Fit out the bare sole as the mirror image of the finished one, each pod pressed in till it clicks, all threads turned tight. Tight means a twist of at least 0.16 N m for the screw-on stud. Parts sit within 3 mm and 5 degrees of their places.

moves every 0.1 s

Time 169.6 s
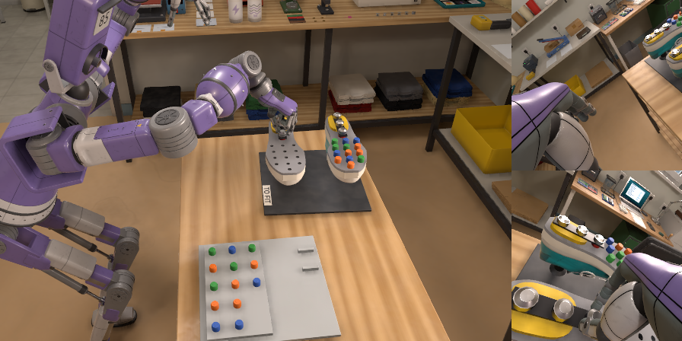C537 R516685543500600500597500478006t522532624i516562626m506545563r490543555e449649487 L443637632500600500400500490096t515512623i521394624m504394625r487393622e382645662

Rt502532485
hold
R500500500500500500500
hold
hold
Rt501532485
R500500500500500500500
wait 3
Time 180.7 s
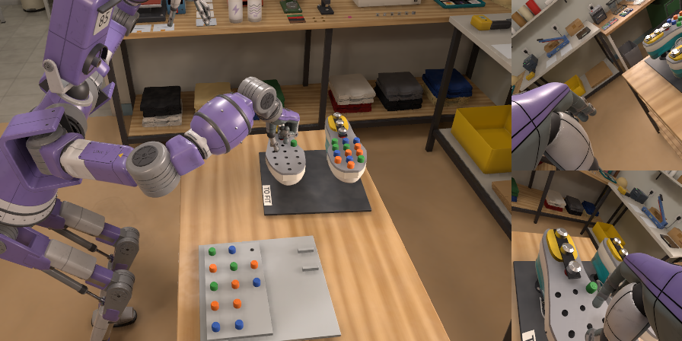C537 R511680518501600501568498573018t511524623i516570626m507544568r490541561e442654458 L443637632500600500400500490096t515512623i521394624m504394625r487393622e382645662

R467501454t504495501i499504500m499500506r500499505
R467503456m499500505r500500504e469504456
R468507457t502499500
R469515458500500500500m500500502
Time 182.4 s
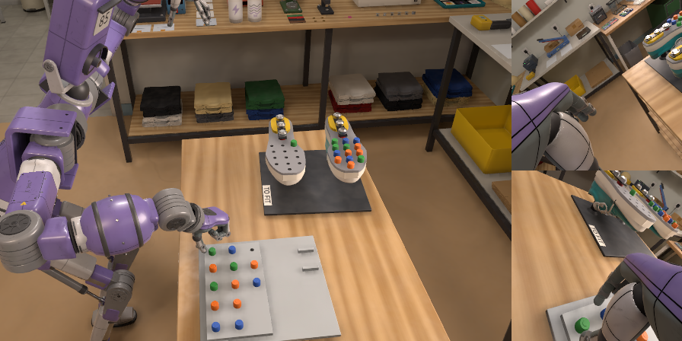C537 R469713461503600503567496574023t515521624i515573625m506543574r490540566e384665416 L443637632500600500400500490096t515512623i521394624m504394625r487393622e382645662

R500501500t500502500i500497500
R500507500t500504500i500495500
R500514500t500504500
R500513500t500504500i500495500
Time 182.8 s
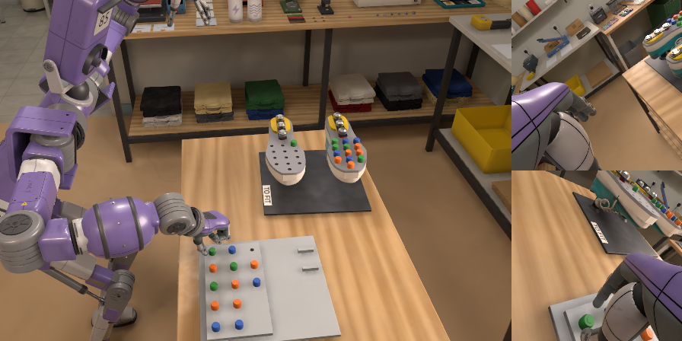C537 R469717461503600503567496574017t515524624i516569625m506543574r490540566e384665416 L443637631500600500400500490096t515512623i521394624m504394625r487393622e382645662

R500509500t500503500i500495500
R500504500t500503500i500495500
Rt500503500i500495500
Rt500503500i500495500
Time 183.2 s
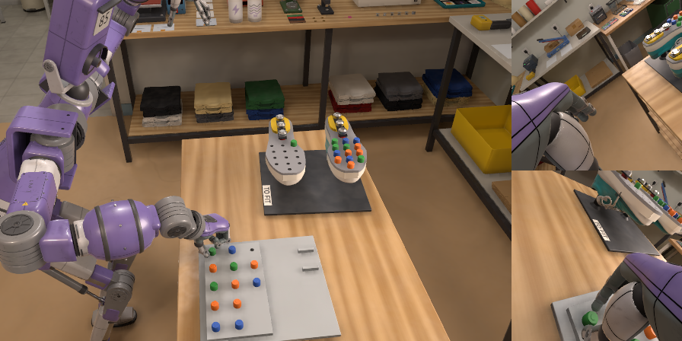C537 R469718461503600503567496574010t515528624i516563626m506543574r490540566e384665416 L443637631500600500400500490096t515512623i521394624m504394625r487393622e382645662

R500500500t500504500i500495500
Rt500504500i501494500
Rt500501500
Rt500504499i501495498
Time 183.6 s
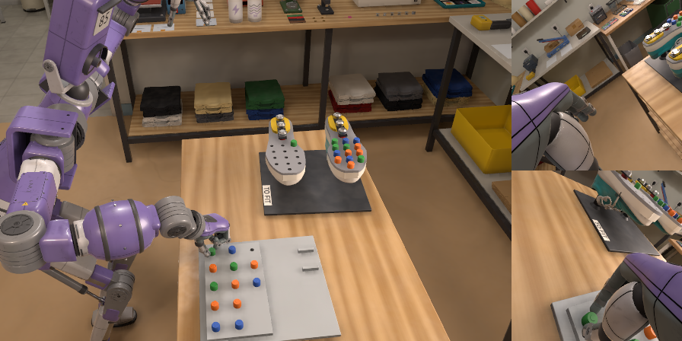C537 R469718461503600503567496574007t515529624i516559626m506543574r490540566e384665416 L443637632500600500400500490096t515512623i521394624m504394625r487393622e382645662

R500501500t501509497i501491496m500500497r500500498
R500500500t501513496i501488495r500500497
R500497500m500500497
R500494500i502488496m500500497r500500497
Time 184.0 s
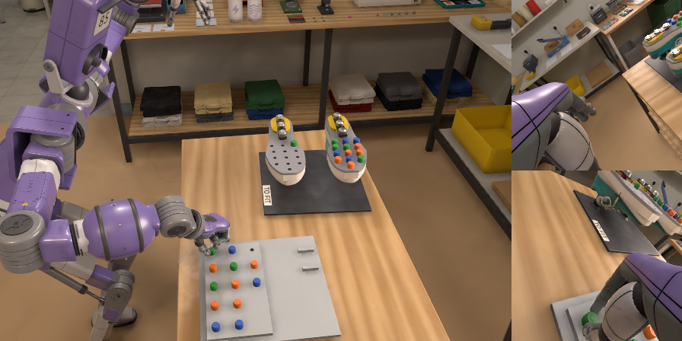C537 R469717461503600503567496574005t515530624i516558625m506544571r490540563e384665416 L443637631500600500400500490096t515512623i521394624m504394625r487393622e382645662

R500488500m500500497r500500497
R502482502m500500497
R511477513m500500497r500501497
R521475525
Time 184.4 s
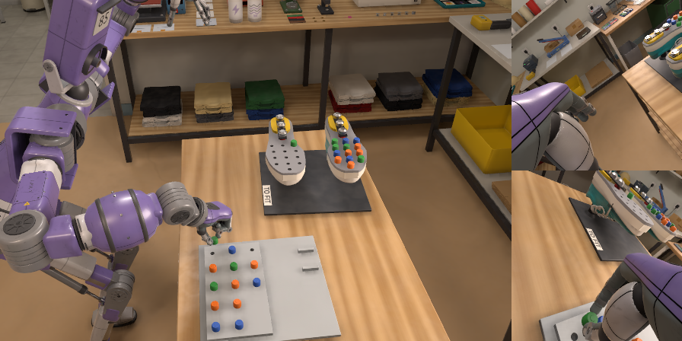C537 R472709465503600503568496574006t515530624i516558625m506544567r490541559e386665416 L443637631500600500400500490096t515512623i521394624m504394625r487393622e382645662

R527474532m500500497r500501497
R528474534e541498512
R527473533m500500497r500501498e540494515
R527473533
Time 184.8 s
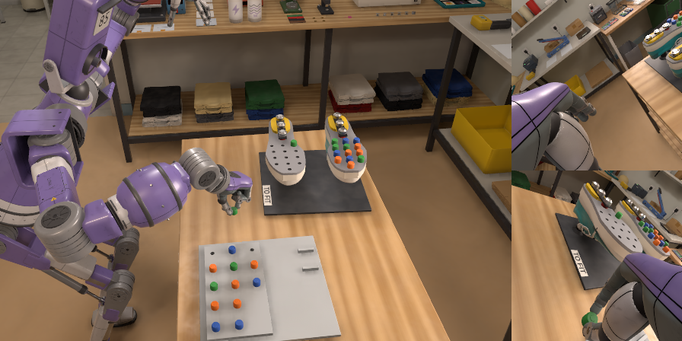C537 R484697479502600503567496574006t515530624i516558625m506544564r490542556e403665421 L443637631500600500400500490096t515512623i521394624m504394625r487393622e382645662

R528474534
R528473533
R527473533
R527474533
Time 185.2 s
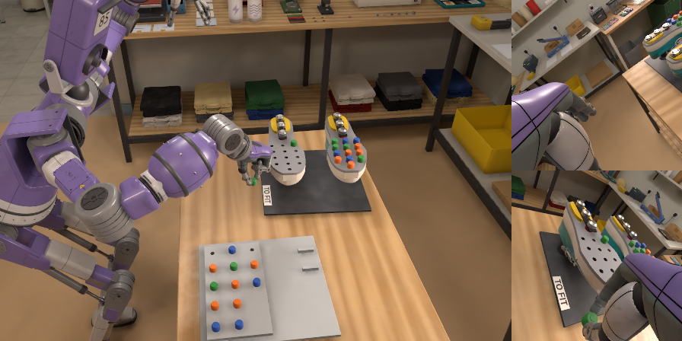C537 R496685494502600503568496574006t515530624i516558625m506544563r490542556e421661432 L443637631500600500400500490096t515512623i521394624m504394625r487393622e382645662

R528475534
R529478534e531484534
R530487535
R532495538
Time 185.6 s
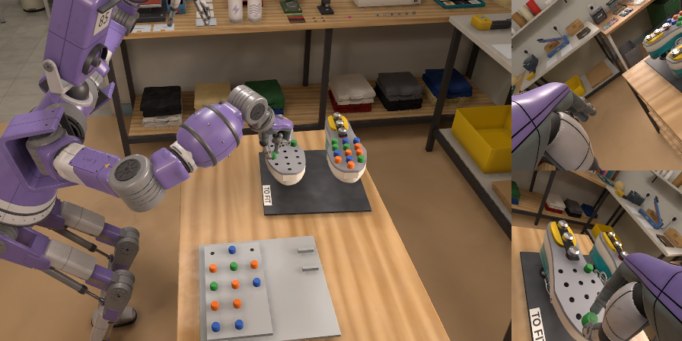C537 R510678509502600503567497574006t515530624i516558625m506544563r490542556e435655447 L443637631500600500400500490096t515512623i521394624m504394625r487393622e382645662

R533501539
R532502538
R527505533
R521508524499501499500
